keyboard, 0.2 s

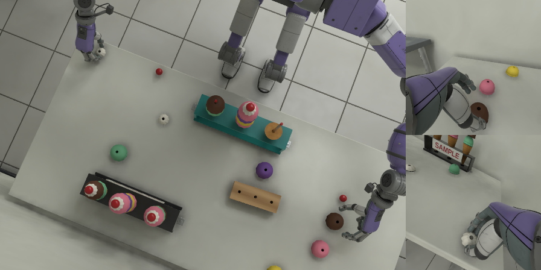R -372 1500 500, 16 99 -6, -37 0 -93, 27, tips 15 24 124, 24 65 125, 6 66 125, -10 40 64. L 450 1443 -85, -56 82 -8, -14 -1 99, 65, tips 15 -7 125, 24 -87 125, 6 -88 125, -10 -40 66. Base. Camera 2256, 0 99 13, 100 0 0

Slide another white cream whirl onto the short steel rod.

R> d4 r29 s3 q1 x15 index 0 -1 0 ring 0 0 -2
